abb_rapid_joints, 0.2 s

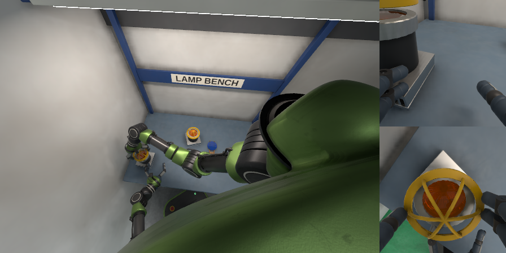R joints -31 20 78 37 -82 111, 504 109 148, 1 0 -100, 17 -99 0, 91, tips 0 -54 145, 12 55 147, -12 55 147. L joints -6 -22 80 92 -56 -17, 412 55 54, 87 -38 -33, -41 -91 -4, 86, tips 0 52 146, 12 -51 146, -12 -51 147. Torso joints 782. Base. Camera 91 -33 953, 46 -26 -85, -49 -87 0
T_ROB_R: MoveAbsJ [-30.8,19.6,78.0,37.3,-82.3,110.9], vmax, fine, tool0;
T_ROB_R: g_MoveTo 91.2;
T_ROB_R: Set_thumb [0.0,-53.5,145.2];
T_ROB_R: Set_index [11.5,54.8,146.8];
T_ROB_R: Set_middle [-11.5,54.7,146.7];
T_ROB_L: MoveAbsJ [-6.0,-21.8,80.2,91.7,-55.9,-17.0], vmax, fine, tool0;
T_ROB_L: g_MoveTo 85.6;
T_ROB_L: Set_thumb [0.0,52.1,145.6];
T_ROB_L: Set_index [11.5,-50.6,146.3];
T_ROB_L: Set_middle [-11.5,-50.6,146.7];
Set_torso [781.5];
Set_base [0.0,0.0,0.0];

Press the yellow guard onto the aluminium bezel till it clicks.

T_ROB_R: g_MoveTo 76.6;
T_ROB_R: Set_thumb [0.0,-36.3,145.2];
T_ROB_R: Set_index [11.5,40.0,147.6];
T_ROB_R: Set_middle [-11.5,39.9,147.5];
T_ROB_L: MoveAbsJ [-5.8,-21.6,79.0,92.6,-56.7,-15.9], vmax, fine, tool0;
T_ROB_L: g_MoveTo 70.9;
T_ROB_L: Set_thumb [0.0,51.8,145.1];
T_ROB_L: Set_index [11.5,-51.0,146.3];
T_ROB_L: Set_middle [-11.5,-40.6,146.7];
Set_base [0.0,0.1,0.0];
